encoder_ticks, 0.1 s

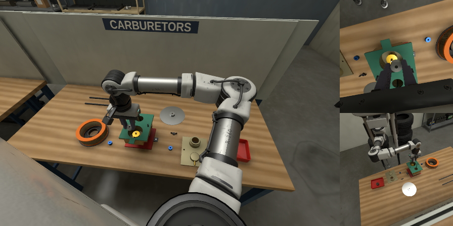R joints 5 98 -87 116 -81 89 -88, 499 353 159, 0 1 -100, -32 95 1, 25. Torso joints 649. Base. Head 26 47. Camera 242 34 640, 61 30 -73, 44 -90 0
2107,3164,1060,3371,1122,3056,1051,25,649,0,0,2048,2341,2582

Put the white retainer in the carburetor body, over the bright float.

2131,3144,1032,3380,1092,3042,1035,0,649,0,0,2048,2343,2582
